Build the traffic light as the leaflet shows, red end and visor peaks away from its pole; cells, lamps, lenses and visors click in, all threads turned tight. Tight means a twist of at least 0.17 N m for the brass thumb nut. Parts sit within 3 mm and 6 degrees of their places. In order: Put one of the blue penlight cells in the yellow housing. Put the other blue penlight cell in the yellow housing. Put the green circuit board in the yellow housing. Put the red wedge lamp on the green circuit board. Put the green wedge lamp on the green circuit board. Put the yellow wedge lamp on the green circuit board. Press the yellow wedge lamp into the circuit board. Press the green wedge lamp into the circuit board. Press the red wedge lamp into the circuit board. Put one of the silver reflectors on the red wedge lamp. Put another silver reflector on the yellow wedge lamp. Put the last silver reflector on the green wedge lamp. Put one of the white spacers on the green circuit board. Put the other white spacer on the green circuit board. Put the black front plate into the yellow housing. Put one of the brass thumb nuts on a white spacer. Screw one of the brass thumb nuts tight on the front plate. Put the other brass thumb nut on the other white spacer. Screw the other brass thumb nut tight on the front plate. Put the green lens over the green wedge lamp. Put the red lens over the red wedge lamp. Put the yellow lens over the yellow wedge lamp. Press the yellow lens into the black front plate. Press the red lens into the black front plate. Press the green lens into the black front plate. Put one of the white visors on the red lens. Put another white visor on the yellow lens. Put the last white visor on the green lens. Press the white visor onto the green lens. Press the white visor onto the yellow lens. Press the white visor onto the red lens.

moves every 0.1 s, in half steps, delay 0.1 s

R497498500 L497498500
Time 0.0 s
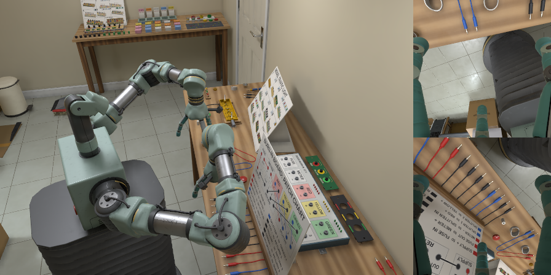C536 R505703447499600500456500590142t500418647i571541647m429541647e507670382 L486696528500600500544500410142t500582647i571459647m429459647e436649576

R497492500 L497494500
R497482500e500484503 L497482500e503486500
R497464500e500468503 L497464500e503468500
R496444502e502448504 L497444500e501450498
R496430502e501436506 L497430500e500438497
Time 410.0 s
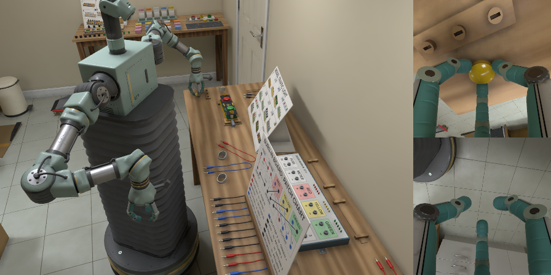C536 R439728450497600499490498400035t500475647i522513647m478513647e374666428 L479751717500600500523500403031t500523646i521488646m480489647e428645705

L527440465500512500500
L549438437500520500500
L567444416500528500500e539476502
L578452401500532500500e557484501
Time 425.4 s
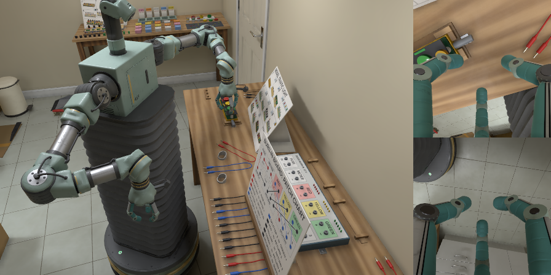C536 R439728450497600499490498400035t500475647i522513647m478513647e374666428 L522719614505600503528501404058t500537646i533482647m468481647e497646681

L479470357498418493500t500499500m501501500
L479470357496418492500i499500500
L477470356496418492500
L477470356496418492500
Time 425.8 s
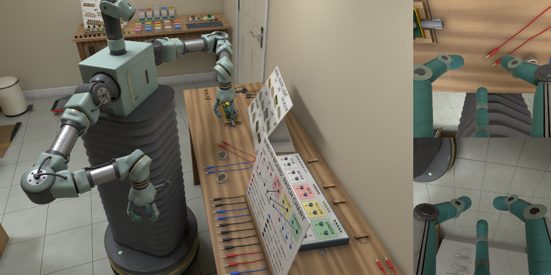C536 R439728450497600499490498400035t500475647i522513647m478513647e374666428 L519715592507600504565499424056t500536646i532482647m468482647e512649663

L477470356496418492500
L479470357496418492500
L479470357495418491500
L479470357493418490500
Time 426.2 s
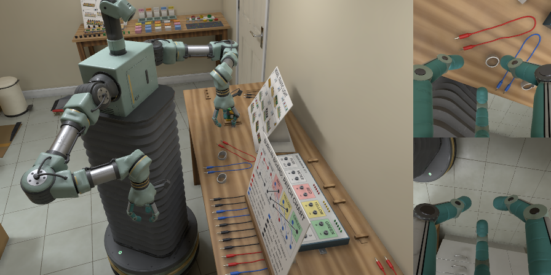C536 R439728450497600499490499400035t500475647i522513647m478513647e374666428 L516711570509599506591494458056t500536646i531482647m469482647e522652639

L479470357493418490500e516498335
L479470357493420490500e508484339
L479470360493420490500e498472342
L478470362493422490500e489470347
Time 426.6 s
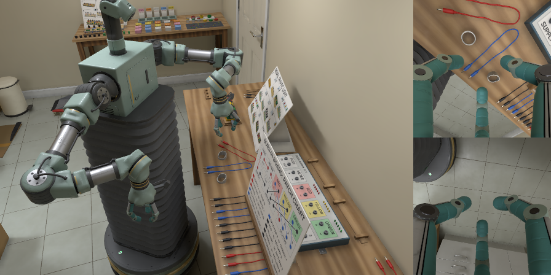C536 R439728450497600499490499400035t500475647i522513647m478513647e374666428 L514706548512599507599489499056t500536646i531482647m469482647e526652615

L480470366491422488500e479468353
L481472377493430490500e474470369
L484478399492442491500
L488484430495458494500
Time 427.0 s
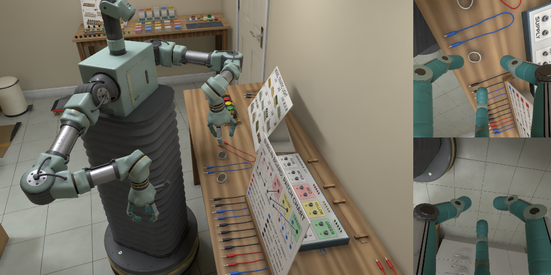C536 R439728450497600499490499400035t500475647i522513647m478513647e374666428 L511702528514599509591484538056t500536646i531482647m469482647e524648592

L494490462
hold
hold
hold
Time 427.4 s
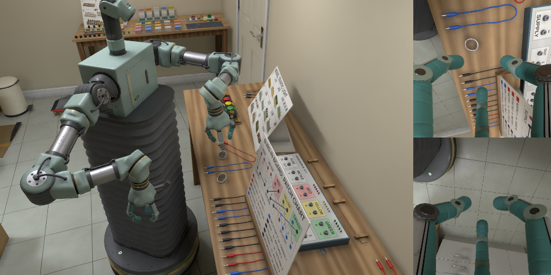C536 R439728450497600499490499400035t500475647i522513647m478513647e374666428 L510701521515598510584482551056t500536646i531482647m469482647e521646583

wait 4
L499498504
hold
hold
L499516504e500506503
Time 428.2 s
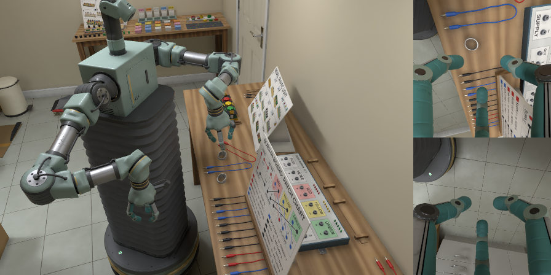C536 R439728450497600499490499400035t500475647i522513647m478513647e374666428 L510701521515598510584483551056t500536646i531482647m469482647e521646583

L499536504e498514499
L499568504e498536503
L499592504498500499500
L498614506e492568501
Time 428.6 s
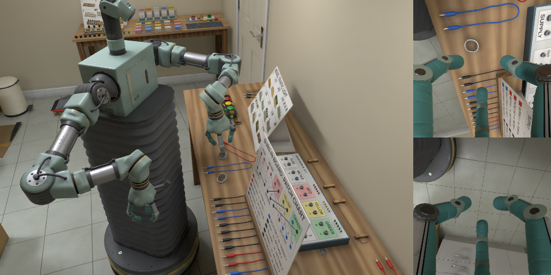C536 R439728450497600499490499400035t500475647i522513647m478513647e374666428 L510707521515598510584482551056t500536646i531482647m469482647e521648583

L498624506e489572501
L498626506e486574502
L498620503e484566498
L498602503e486548495
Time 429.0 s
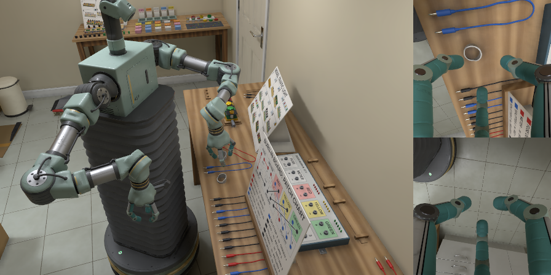C536 R439728450497600499490499400035t500475647i522513647m478513647e374666428 L510726522515598509584482551056t500536646i531482647m469482647e520658584

L498578503e488538496
L498548503e492522497
hold
hold
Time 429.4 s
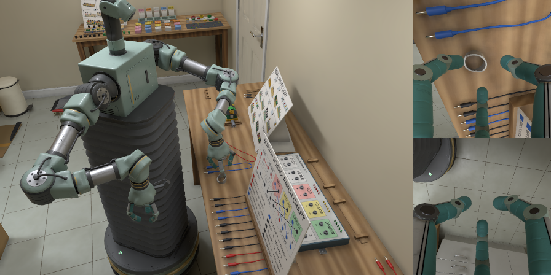C536 R439728450497600499490499400035t500475647i522513647m478513647e374666428 L510738522515598509584482551056t500536646i531482647m469482647e518665583

hold
hold
L502512501
L502528501499500502500
L504544501
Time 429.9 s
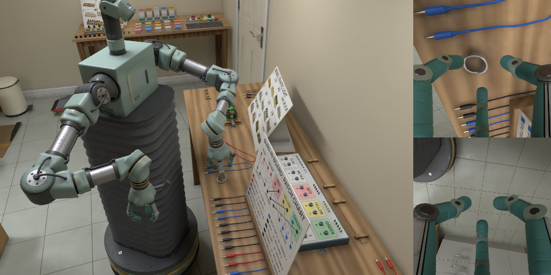C536 R439728450497600499490499400035t500475647i522513647m478513647e374666428 L510739522515598509584482551056t500536646i531482647m469482647e518665583

L504554501
L503552502
L502546501
L499530502
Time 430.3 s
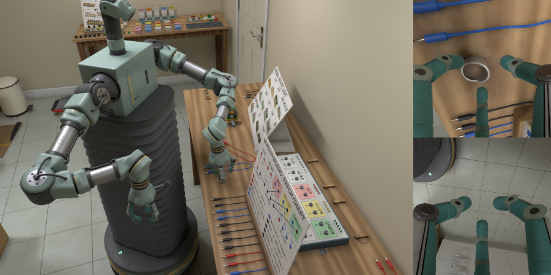C536 R439728450497600499490499400035t500475647i522513647m478513647e374666428 L511747521514599509585483551056t500536646i531482647m469482647e516670583

hold
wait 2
L498500503
L499502502e499494494
hold
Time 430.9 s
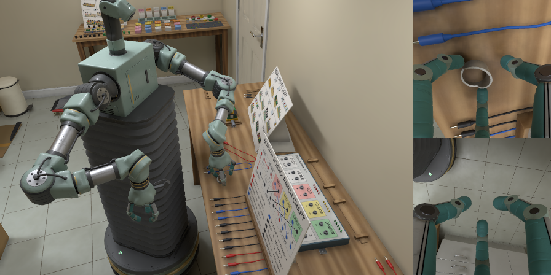C536 R439728450497600499490499400035t500475647i522513647m478513647e374666428 L511750521514599509585483551056t500536646i531482647m469482647e515673583

hold
hold
hold
Lt500496500i496502500m504502500
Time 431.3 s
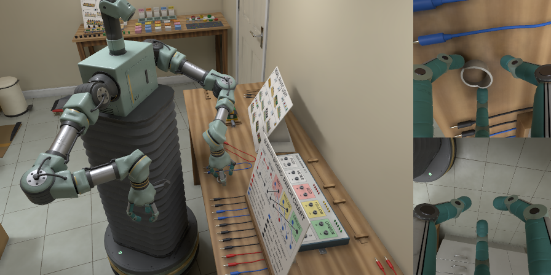C536 R439728450497600499490499400035t500475647i522513647m478513647e374666428 L511750521514599508585483551056t500536646i531483647m469483647e515672583

Li495502500m505502500
Lt500496500
Lt500496500i495502500m504502500
Lt500496500i496502500m504502500
Lt500496500i499500500m501501500
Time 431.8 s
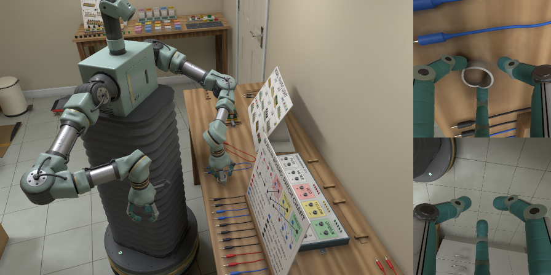C536 R439728450497600499490499400035t500475647i522513647m478513647e374666428 L511751521514599508585483551047t500531646i528485647m473485647e515672583

Lt500496500i500499500m500499500
Lt500496500m500499500
Lt500496500
Lt500496500
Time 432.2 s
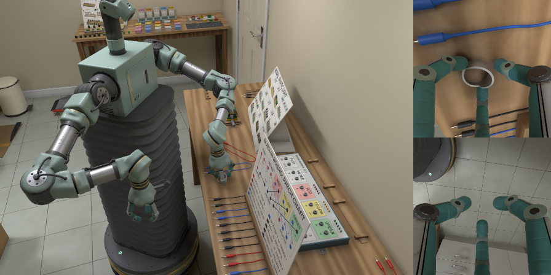C536 R439728450497600499490499400035t500475647i522513647m478513647e374666428 L511751521514599508585483551042t500526646i527485646m473485647e515672583

Lt500496500
Lt500496500
Lt500496500
Lt500496500
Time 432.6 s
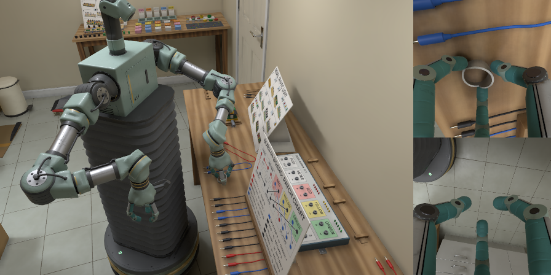C536 R439728450497600499490499400035t500475647i522513647m478513647e374666428 L511751521514599508585483551039t500521646i527485646m473485647e515672583

Lt500500499i499500500m501500500
Lt500498498i494503498m506503498
Lt500495497i491505497m509505497
Lt500495498
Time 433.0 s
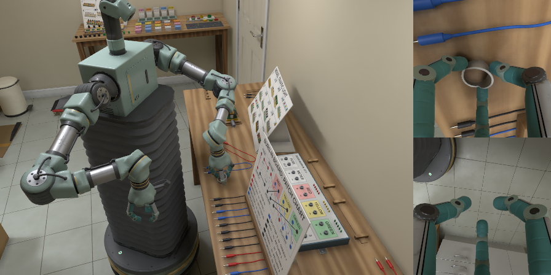C536 R439728450497600499490499400035t500475647i522513647m478513647e374666428 L511751521514599508585483551037t500519646i527485646m474485646e515672583

L499496504i492504498m508504498
L499476504t500496499
L499456512500498500500
L501444544498492499500
L504446584497482500500
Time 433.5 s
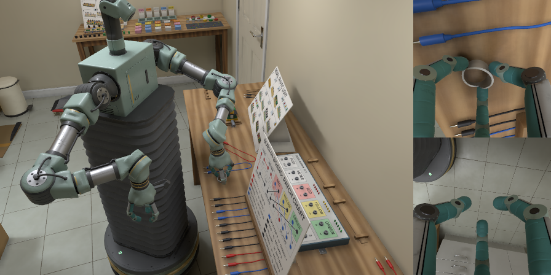C536 R439728450497600499490499400035t500475647i522513647m478513647e374666428 L511749521514599509584483551036t500519646i526486646m474486646e516671583

L509458623499474502500
L510468644499470502500
L512476655499468502500
L510478657499468502500
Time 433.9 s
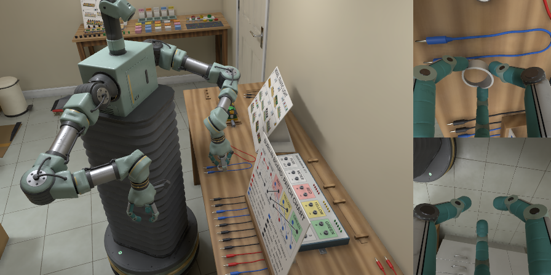C536 R439728450497600499490499400035t500475647i522513647m478513647e374666428 L512742536513599509579484560036t500519646i526486646m474486646e521667597

L510480657499466502500
L510480657499466502500
L510480657499466502500
L509480659499466502500
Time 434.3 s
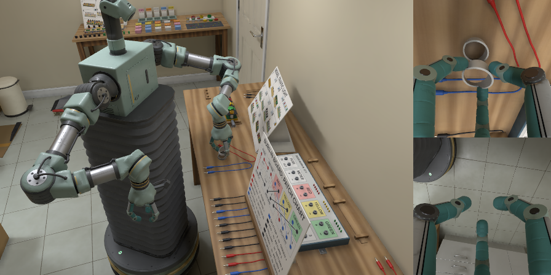C536 R439728450497600499490499400035t500475647i522513647m478513647e374666428 L514739559511599510567485572036t500519646i526486646m474486646e523665620

L509480659500468503500
L509480659502466501500
L510480657502468501500
L510480657502466501500e438462646
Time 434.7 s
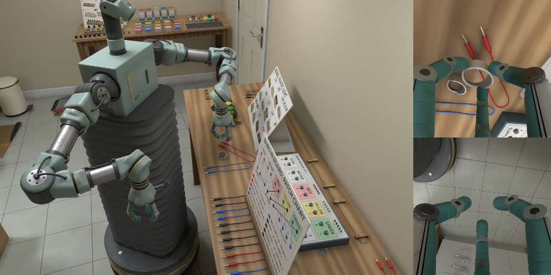C536 R439728450497600499490499400035t500475647i522513647m478513647e374666428 L516736583508599511554486583036t500519646i526486646m474486646e518663645

L510480657500466500500
L512480658500466500500
L509480659502466501500
L509480659502466501500
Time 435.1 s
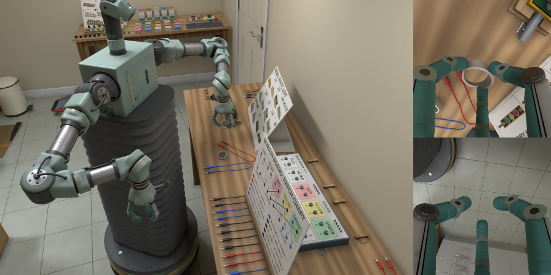C536 R439728450497600499490499400035t500475647i522513647m478513647e374666428 L517734606506599512538486591036t500519646i526486646m474486646e508657667

L510480657503468500500
L510480657503468500500i492503498m508503498
L510480657503468500500
L510480657503466500500
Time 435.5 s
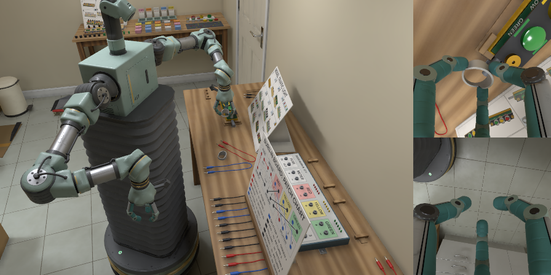C536 R439728450497600499490498400035t500475647i522513647m478513647e374666428 L519731630503599514522486596036t500519646i526486646m474486646e493651684

L510480657503466500500
L510480657503466500500
L510480654504468498500
L509480649504468498500
